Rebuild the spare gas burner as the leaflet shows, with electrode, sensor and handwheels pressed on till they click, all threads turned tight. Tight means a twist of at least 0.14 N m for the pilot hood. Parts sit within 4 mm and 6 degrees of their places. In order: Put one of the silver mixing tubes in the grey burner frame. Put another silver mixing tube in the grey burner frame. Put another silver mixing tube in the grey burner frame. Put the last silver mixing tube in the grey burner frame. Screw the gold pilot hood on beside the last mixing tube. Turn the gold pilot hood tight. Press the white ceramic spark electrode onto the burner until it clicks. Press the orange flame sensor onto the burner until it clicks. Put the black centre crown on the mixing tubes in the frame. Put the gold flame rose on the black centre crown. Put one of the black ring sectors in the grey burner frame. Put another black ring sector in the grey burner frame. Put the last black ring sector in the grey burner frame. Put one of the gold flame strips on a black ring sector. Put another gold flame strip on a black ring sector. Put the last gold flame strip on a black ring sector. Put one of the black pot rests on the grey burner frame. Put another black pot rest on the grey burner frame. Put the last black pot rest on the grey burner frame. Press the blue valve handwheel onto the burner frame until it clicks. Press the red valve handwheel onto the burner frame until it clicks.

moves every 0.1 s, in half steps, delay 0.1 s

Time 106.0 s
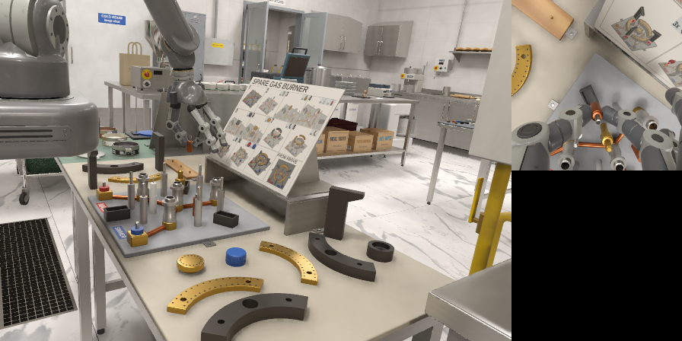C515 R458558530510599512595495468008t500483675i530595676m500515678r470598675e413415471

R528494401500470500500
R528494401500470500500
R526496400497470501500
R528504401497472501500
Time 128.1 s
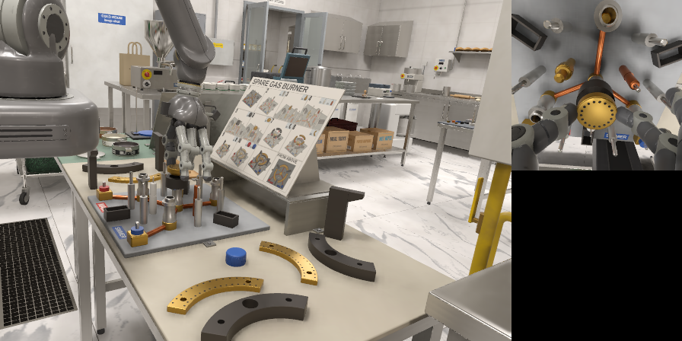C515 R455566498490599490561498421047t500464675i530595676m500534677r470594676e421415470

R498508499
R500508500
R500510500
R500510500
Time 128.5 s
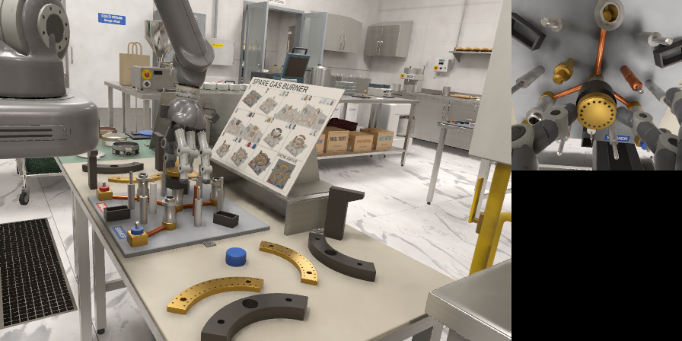C515 R454568498490599490561498421047t500464675i530595676m500534677r470594676e421416472

R500508500
R501506498
hold
hold
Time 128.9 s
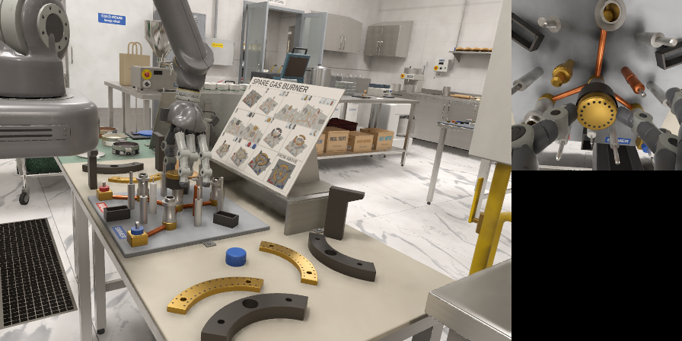C515 R454570498490599490561498421046t500464675i530595676m500534677r470594676e422417472

R500500500
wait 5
Rt500513497m500480495
R501502498t500501500m500499500
Rt500498500m500501500
R500500500t500498500m500502500
R500492500t500497500m500503500
R500482500t500494500i500508496m500506500r500509496
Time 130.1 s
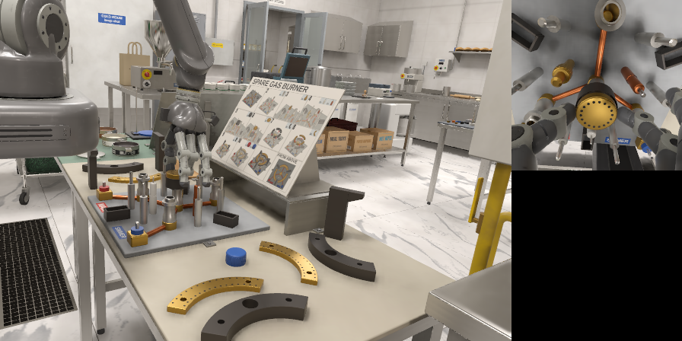C515 R454569498490599490561498421052t500461675i530595676m500536677r470594676e421416472

R498470499t500494500i500518490m500506500r500519490
R500462500i500520488r500518490
R501468498i500518488r500516490
R500478500i500513490r500513491
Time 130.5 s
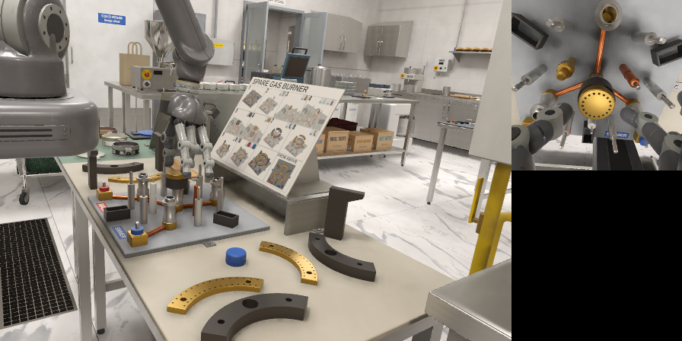C515 R454562498491599490561498421063t500456675i530613666m500542677r470611667e419412467

R500488500i500509493m500500501r500511492
hold
Rr500503497
hold
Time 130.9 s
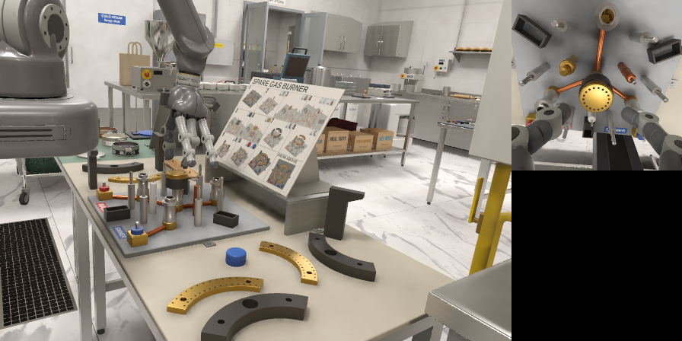C515 R454560498490599490561498421064t500455675i530624657m500542678r470622660e419411466

Rt500500501
Rt500493503i500496503m500507501r500498501
Rt500477505i500486511m500518503r500488509
Rt500462502i500475516m500536502r500477514
Rt500460498i500473516m500536500r500480512
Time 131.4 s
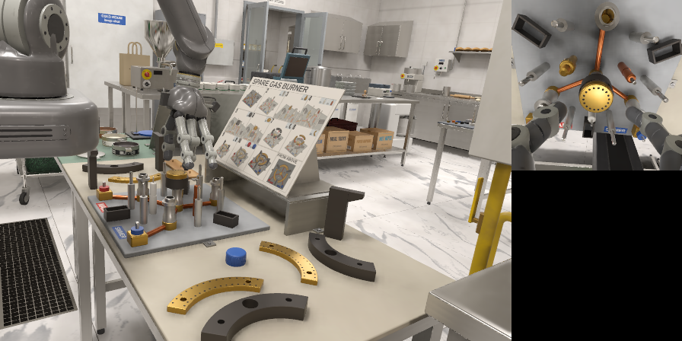C515 R454560498490599490561498421100t500437680i530612667m500560682r470608670e419412466

Ri500479511
Rm500516497r500491504
Rt500493497
Rt500496499m500505498
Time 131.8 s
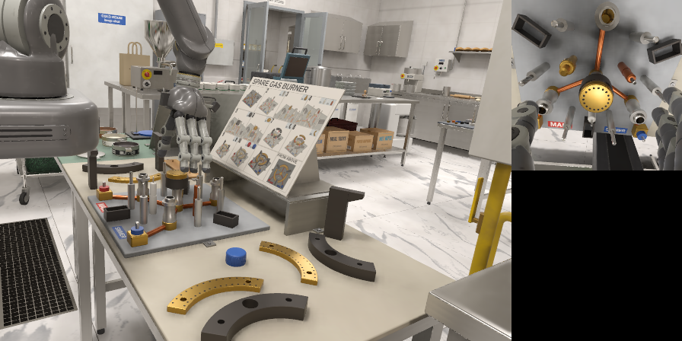C515 R454560498490599490561498421152t500410677i530592678m500589679r470593678e419412466

R501498498t500501499i500495500m500498499r500494500
R506494487t500511500i500487500m500489499r500487500
R513490473i500488500m500489500
R525496450501500498500t500510499i500489499m500489499r500490499
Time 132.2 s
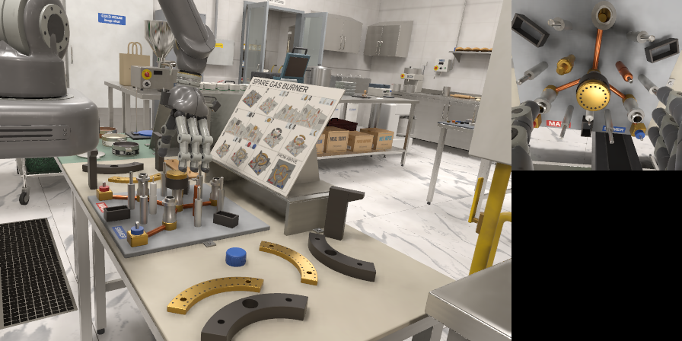C515 R456559495490599490561498421140t500417677i530580678m500580678r470580679e419410464

R536506430t500508499i500489499m500489499r500490499
R540514416501502498500t500507500i500488500m500489500r500489500
R543518411500502496500t500506500i500487500m500488500r500488500
R543518411500502496500t500507499i500487500m500487500r500488500
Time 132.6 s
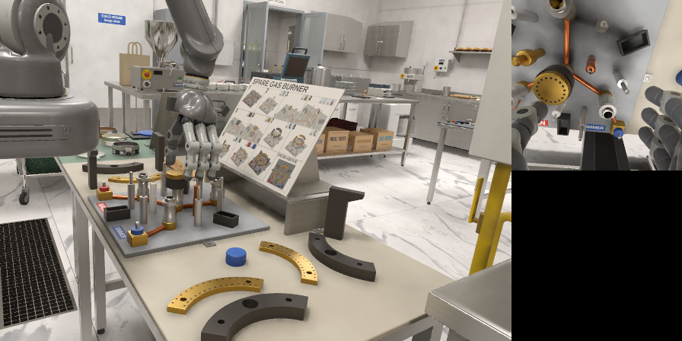C515 R464562477492599491560498420118t500425676i530566678m500567678r470568678e425408459

R543518411502502497500t500508499i500487500m500488500r500488500
R543518411502502497500t500508499i500487500m500488500r500488500
R544520409500502496500t500509500i500487500m500488500r500488500
R543520411500502496500t500510500i500488500m500488500r500488500
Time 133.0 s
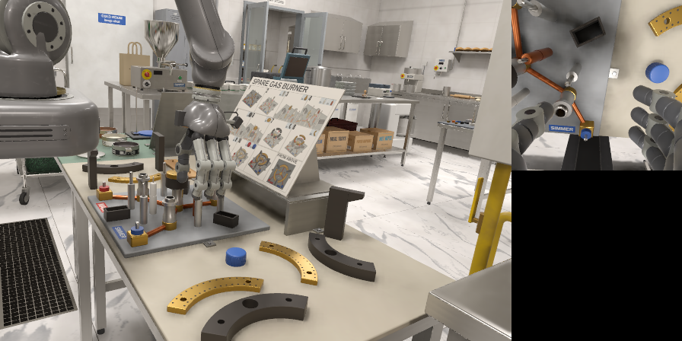C515 R474566457494600493559498419095t500434676i530550678m500552678r470553678e435408453

R543518411500502496500t500511500i500495500m500489500r500488500
R543518411500504496500t500512500i500495500m500495500r500495500
R541518410500504496500t500511500i500496500m500495500r500495500
R543518411500502496500t500512500r500497500
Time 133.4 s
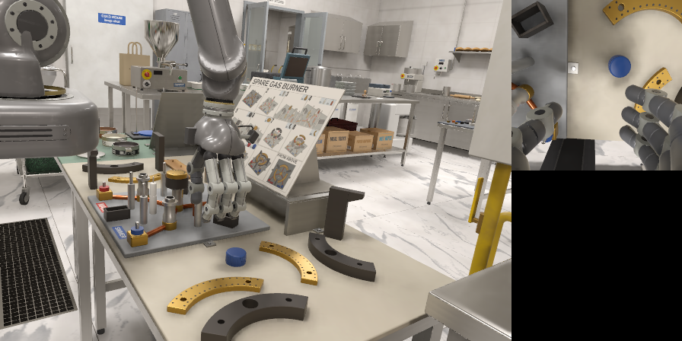C515 R484570437497600494557497418073t500446676i530543678m500543678r470544678e448410445

R543518411500502496500t500501500i500500501m500499500r500499500
R544518409500502496500t500508500i500495500m500495500r500494500
R543520411500502496500t500503500i500499500m500499500r500499500
R543518411502502494500t500505500
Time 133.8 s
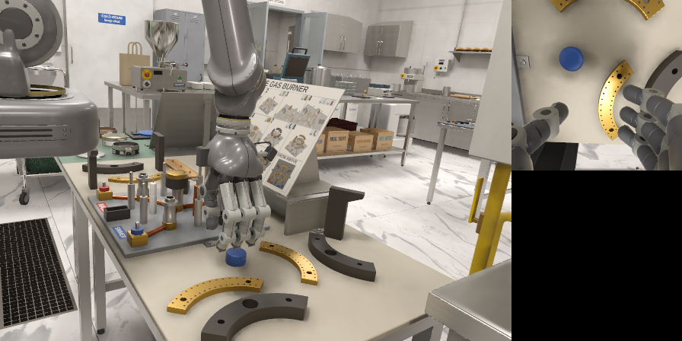C515 R493575417500600495556496417063t500453676i530539678m500539678r470539678e460413432

R542518413t500504500i500499500m500499500r500499500
R543520416500502496500t500514498i500493499m500494499r500493499
R537522424t500503500i500499500m500499500r500499500
R526522445501502498500i500502500m500503500r500502500
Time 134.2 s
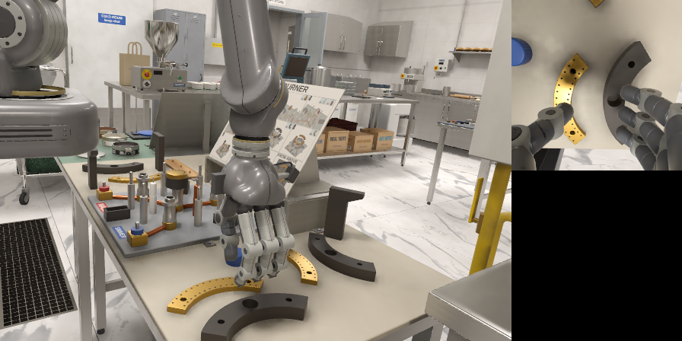C515 R502580398502600496555496417051t500462675i530536678m500536678r470536678e470418418

R513522468t500496501
R505514489m500503500
hold
R500500500t500499500
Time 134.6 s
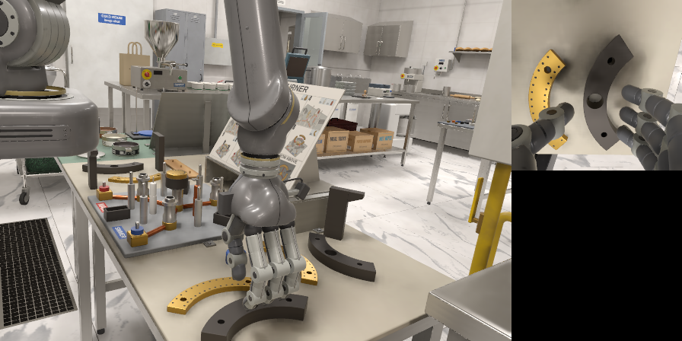C515 R504583394502600496555496416059t500458676i530540678m500540678r470540678e473421414

hold
hold
R500508500
R499520502
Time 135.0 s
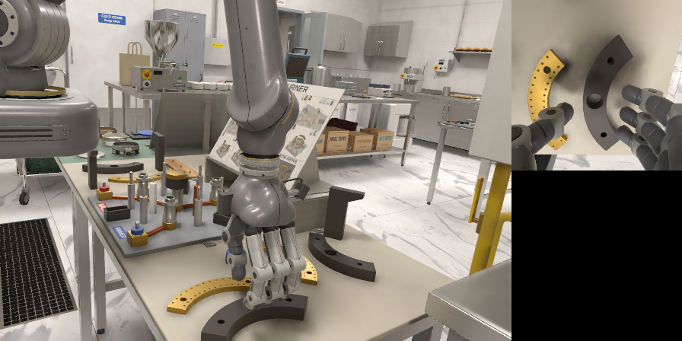C515 R504583394502600496555496416060t500458676i530540678m500540678r470540678e473421413

R499534502500502500500
R500542500
R498536499
R499524502
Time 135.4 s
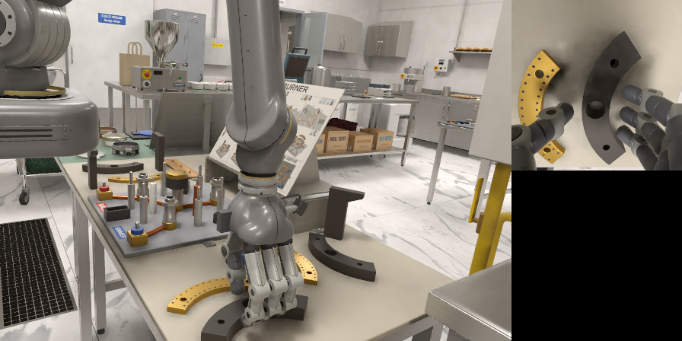C515 R504592394502600496554496416060t500458676i530540678m500540678r470540678e479427410

R500512500
hold
hold
hold
Rt500504500i500496500m500496500r500496500
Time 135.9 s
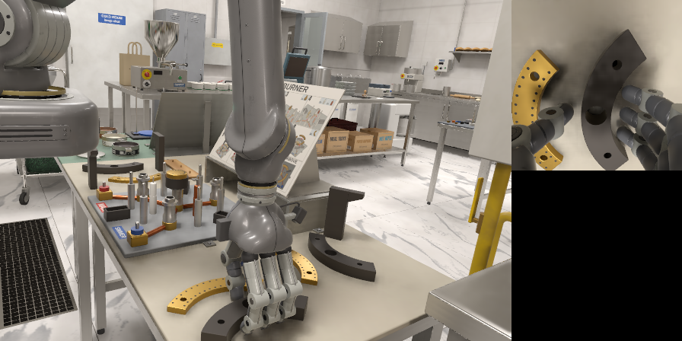C515 R504593394502600496554496416060t500458676i530540678m500540678r470540678e480429409

Rt500512500i500488500m500488500r500488500
R500502500t500512500
Rt500512500i500488500m500488500r500488500
Rt500508500i500499500r500499500
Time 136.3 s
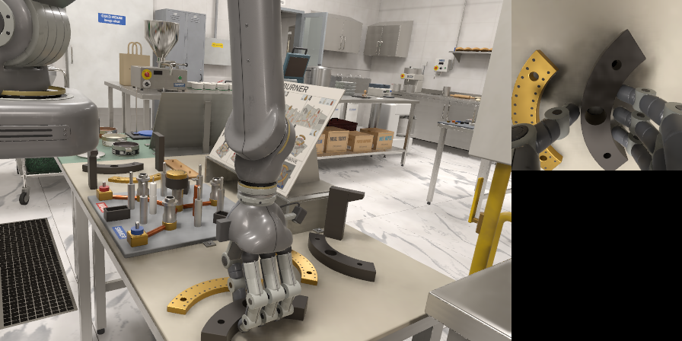C515 R504593394502600496554496416037t500468676i530531679m500528678r470531679e480429409

Rt500507497i500496498m500498499r500496498
Rt500519492i500489496m500495497r500489496
Rt500529487i500482494m500488495r500481494
Rt500529488i500482495
